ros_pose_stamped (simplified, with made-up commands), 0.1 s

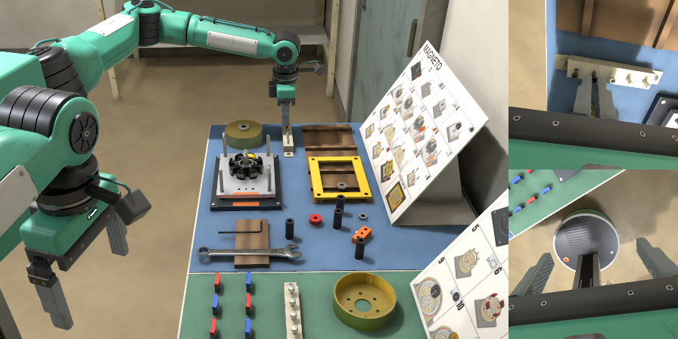R 403 -130 284, 0 0 -100, 0 -100 0, 110. L 403 736 39, 0 0 -100, 30 -95 0, 6. Base. Camera 730 -471 731, -27 78 -57, 95 31 -2
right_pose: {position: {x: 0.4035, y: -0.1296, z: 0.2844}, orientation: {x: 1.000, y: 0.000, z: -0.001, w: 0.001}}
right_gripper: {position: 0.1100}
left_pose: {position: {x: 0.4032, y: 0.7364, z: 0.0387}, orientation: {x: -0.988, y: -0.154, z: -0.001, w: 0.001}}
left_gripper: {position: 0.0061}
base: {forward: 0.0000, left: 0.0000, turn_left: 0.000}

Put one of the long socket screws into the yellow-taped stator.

right_pose: {position: {x: 0.4034, y: -0.1297, z: 0.2844}, orientation: {x: 1.000, y: 0.000, z: -0.001, w: 0.000}}
left_pose: {position: {x: 0.4036, y: 0.7348, z: 0.0591}, orientation: {x: -0.987, y: -0.158, z: -0.001, w: 0.001}}
left_gripper: {position: 0.0003}
base: {forward: 0.0001, left: 0.0000, turn_left: 0.000}
